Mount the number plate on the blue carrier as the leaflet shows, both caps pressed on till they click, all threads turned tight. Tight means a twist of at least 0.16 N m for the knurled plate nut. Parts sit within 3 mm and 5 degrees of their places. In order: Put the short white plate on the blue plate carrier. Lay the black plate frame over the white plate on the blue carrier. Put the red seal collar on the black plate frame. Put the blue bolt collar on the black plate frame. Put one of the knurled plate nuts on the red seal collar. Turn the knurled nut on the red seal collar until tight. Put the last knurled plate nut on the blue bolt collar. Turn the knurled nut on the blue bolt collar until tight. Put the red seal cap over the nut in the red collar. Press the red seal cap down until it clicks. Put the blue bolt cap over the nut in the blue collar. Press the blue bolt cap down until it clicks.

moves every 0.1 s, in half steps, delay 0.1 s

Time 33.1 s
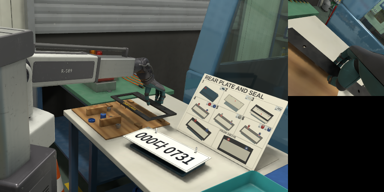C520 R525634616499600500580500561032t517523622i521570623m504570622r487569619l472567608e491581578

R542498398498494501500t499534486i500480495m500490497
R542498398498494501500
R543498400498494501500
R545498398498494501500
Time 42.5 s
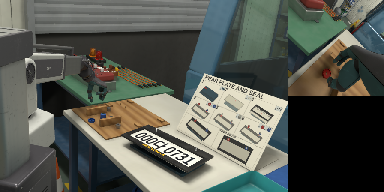C520 R452642636500600500574500567044t515518622i524577623m506577623r491531578l481532571e431588591

R502500499
hold
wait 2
R504500499
hold
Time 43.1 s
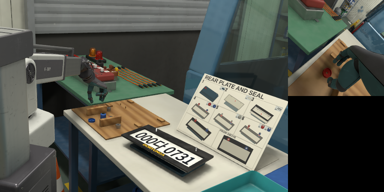C520 R452643636500600500574500567044t515518622i524577623m506577623r491531578l481532571e431588590

hold
hold
R501518502
R502536503
R502540503
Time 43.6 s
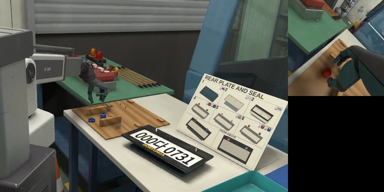C520 R452644636500600500574500567044t515518622i524577623m506577623r491531578l481532571e431589590

R502532503
R501528502
R502524499
R502514499
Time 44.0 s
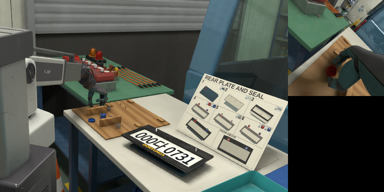C520 R452652636500600500574500567044t515518622i524577623m506577623r491531578l481532571e431595591

hold
hold
Rt500503500i500497500m500497500
Rt500504500i500495500m500496500
hold
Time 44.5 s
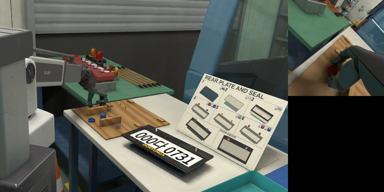C520 R452653636500600500574500568043t515518622i524576623m506577623r491531578l481532571e431597591

Rt500504500i500496500m500495500
Rt500504500i500497500
Ri500497500m500496500
Rt500505500i500497500m500496500
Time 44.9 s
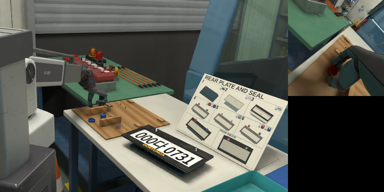C520 R452653636500600500574500568037t515520622i524570623m506572623r491531578l481532571e431597591

Ri500497500m500496500
Rt500505500i500497500m500496500
Rt500506500i500497500m500495500
Ri500497500
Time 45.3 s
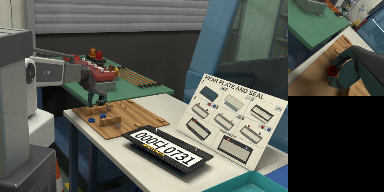C520 R452653636500600500574500568032t515521622i523567623m506568623r491531578l481532571e431596591

Rt500507500i500496500m500495500
Rt500503499i500499500m500499500
Rt500508498m500498499r500500498l501500499
Rt500509498i500499500r500499496l502499496
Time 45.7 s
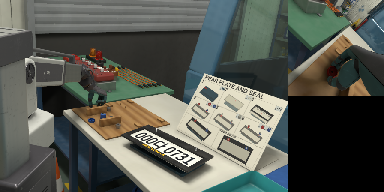C520 R452653636500600500574501567029t515521622i524565623m506564623r491531578l481532571e431596591

Rt500510498i500498499m500498499r500499496
R502500503i499497499r500499496l502499496
R502492503m500497499r500499496l501500497
R506472498
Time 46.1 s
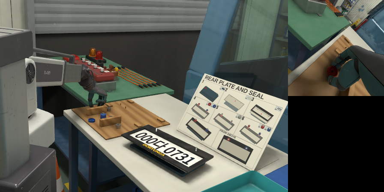C520 R452653636500600500574500567027t515522622i524565623m506565623r491530575l483531566e431596591

R510450490t501507499r500499496l501500497
R518430481
R529416472r500500496
R542416459500502500500
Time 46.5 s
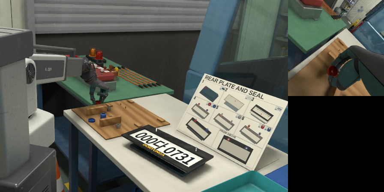C520 R455641633500600500574500567027t515523622i523565623m507565623r492529571l483531562e433588588

R555434447500506500500
R566456435500508500500
R574478426500508500500
R576492422500510500500
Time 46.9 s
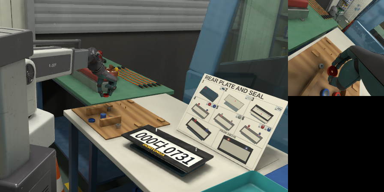C520 R467628621500600500577500564027t515523622i523565623m507565623r492529570l483531561e441576578

R576498422500510500500
R577498424499510498500
R576496425499510498500
R576496422497510500500
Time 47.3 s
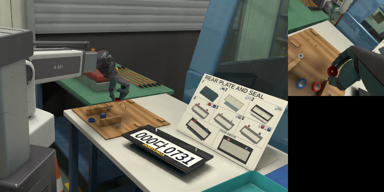C520 R483627604500600501581500559027t515523622i523565623m507565623r492529570l483531561e453574564

R576498422499510498500
R577498424500510500500
R577496424500510500500
R577496424499510498500
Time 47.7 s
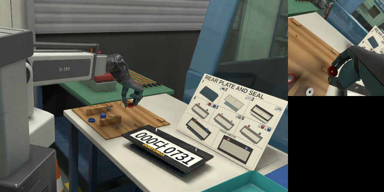C520 R499627588499600501585500553027t515523622i523565623m507565623r492529570l483531561e464574550

R574496423499510498500
R574496423499510498500
R576496425499510498500
R573498427499510498500
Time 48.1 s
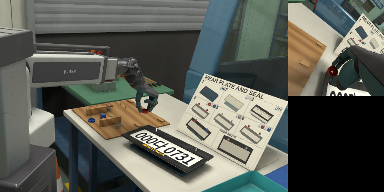C520 R516626571500600501588500547027t515523622i523565623m507565623r492529570l483531561e476573537

R568500434497510500500
R550510450498508501500
R526524475
R509528493499502498500
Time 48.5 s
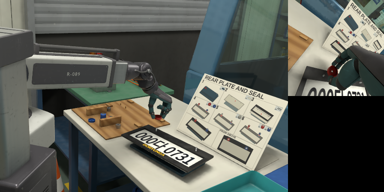C520 R528627558499600500591501541027t515523622i523565623m507565623r492529570l483531561e486573527

hold
hold
hold
hold
hold
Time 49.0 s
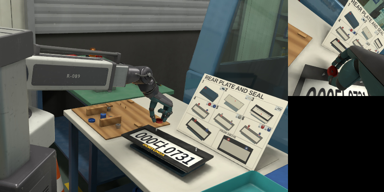C520 R528630558500600500591500541027t515523622i523565623m507565623r492529570l483531561e487576526

hold
R500502503
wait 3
R495506507
R490512510499500498500
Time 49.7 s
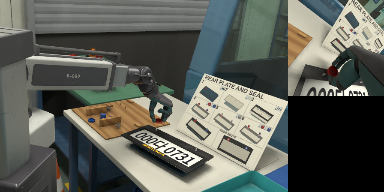C520 R528630558500600500591500541027t515523622i523565623m507565623r492529570l483531561e487576527

R492520509
R498524504
R501526502
R501524502
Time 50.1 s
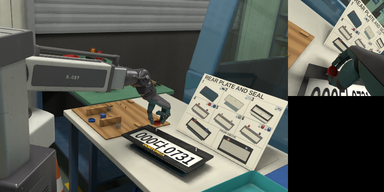C520 R527634559501600499591500541027t515523622i523565623m507565623r492529570l483531561e485579528

R500522503
R500522503
R500522500
R500520500
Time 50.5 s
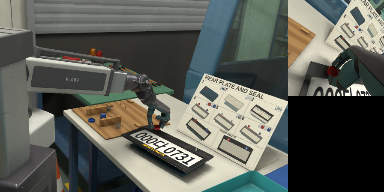C520 R527638559501600499591500541027t515523622i523565623m507565623r492529570l483531561e486583528

R501512502
Rt502507499m499495499r500500497
hold
hold
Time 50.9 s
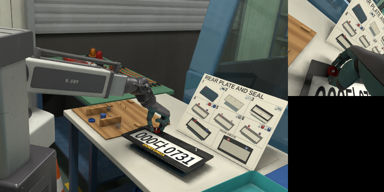C520 R527641559501600499591500541027t515523622i523565623m506565623r492529569l483531561e486585528

Rt500504499i500498500m500498499r500500499
Rt499500500i501500500m501501500r500500501l500500501
Ri500501500
Rt499499500m500501500
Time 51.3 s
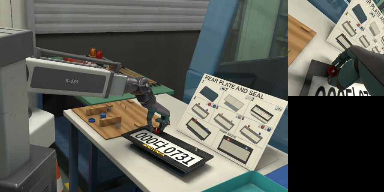C520 R527641559501600499591500541028t516522622i524566623m506565623r492529569l483531561e486585528

Ri499501500m500501500
Rt500499500i500502500m500502500r500500499
Rt500495500i500505500m500505500r499500500
R498496501t500494500i500509500m500511500r500501503l500500504
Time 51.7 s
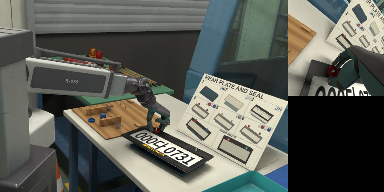C520 R527641559501600499591500541031t515521622i523567623m506566623r492529570l483531562e486585528

R492472506t500496500i500508500r500501506l500500505
R481444512t500500499r500501506l500500505
R456440525r499501503l500501504
R429454539500502500500t500502500r499501502l500502504
